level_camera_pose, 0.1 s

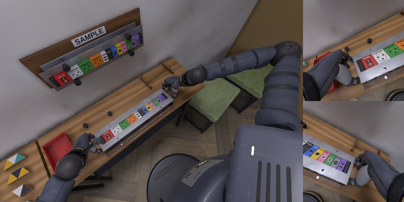R 80 659 408, -15 96 -22, -60 8 79, 34, tips 10 14 124, 13 82 125, 6 43 72, -10 41 65, -21 40 58. L -261 659 140, 25 96 10, 62 -8 -78, 36, tips 15 -12 124, 15 -83 126, 7 -44 74, -10 -40 66, -21 -39 60. Base. Camera 711, -1 88 48, 100 2 0
R520665352485596478440508579034t500500500i500500500m500500500r500500500l500500500 L435665285525596510562492422036t500500500i500500500m500500500r500500500l500500500 B500500500

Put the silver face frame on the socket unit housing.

R519665351482597482438503579035t504498500i502498500m500500499 L436665285522596514562497422029t503494500i501506499r500499499l500499499
